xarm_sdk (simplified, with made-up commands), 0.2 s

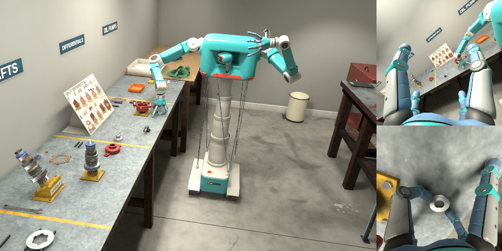R 368 -454 -1, 1 0 -100, 37 93 0, 37, tips 0 -25 111, 95 0 110, 0 25 111, -95 0 110. L 416 116 566, 2 -99 -14, -99 -4 12, 126, tips 0 73 123, 73 0 123, 0 -73 123, -73 0 123. Base. Camera 2501 2 957, -90 -10 -43, -14 99 6
right.set_servo_cartesian([368.4, -453.7, -0.9, 179.8, 0.4, 158.5])
right.set_gripper_position(250)
right.move_thumb(0.0, -25.5, 110.9)
right.move_index(95.0, 0.0, 109.7)
right.move_middle(0.0, 25.0, 110.9)
right.move_ring(-95.0, 0.0, 109.7)
left.set_servo_cartesian([416.3, 115.8, 566.0, 139.8, -79.2, -48.0])
left.set_gripper_position(850)
left.move_thumb(0.0, 72.7, 123.1)
left.move_index(72.8, 0.0, 123.1)
left.move_middle(0.0, -72.8, 123.1)
left.move_ring(-72.8, 0.0, 123.1)
base.move(0.0, 0.0, 0.0)

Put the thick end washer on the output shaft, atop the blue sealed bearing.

right.set_servo_cartesian([367.6, -453.4, -1.1, 179.8, 0.3, 158.6])
right.set_gripper_position(206)
right.move_thumb(0.0, -23.5, 111.0)
right.move_index(97.1, 0.0, 108.5)
right.move_middle(0.0, 22.6, 111.4)
right.move_ring(-97.1, 0.0, 108.5)
left.set_servo_cartesian([416.3, 115.7, 566.1, 140.0, -79.2, -48.2])
base.move(-0.1, 0.0, 0.0)
